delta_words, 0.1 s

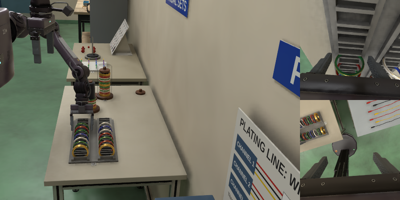R -324 310 1074, 0 100 0, -6 0 -100, 110. L -301 823 1546, 6 91 -40, 99 0 14, 86. Base. Camera 858, 2 39 92, 100 -5 0

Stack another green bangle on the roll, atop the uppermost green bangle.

R right 0 tipaway 0 L right 0 close 24 B500500500
